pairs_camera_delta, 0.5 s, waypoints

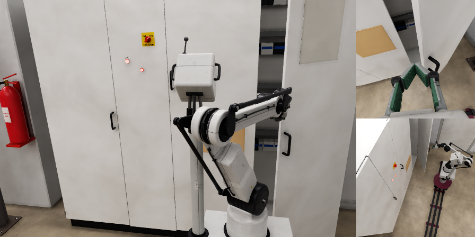R 513 4 1458, 27 35 90, 95 6 -31, 0. Base. Camera 1695, -4 -95 -31

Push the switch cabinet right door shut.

position x=+0 y=+0 z=+0 | base forward=+2 left=-122 turn_left=-0.1
